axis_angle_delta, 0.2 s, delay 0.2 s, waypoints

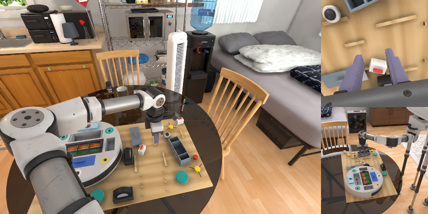R 692 -186 114, 0 0 -100, -98 18 0, 36. Base. Camera 250 -32 655, 73 -30 -61, -37 -93 0

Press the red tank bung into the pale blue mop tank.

position: -6.0 -8.2 -1.7; rotation: 0.39 0.08 -0.92 0.6
base: 0.0 0.0 0.0
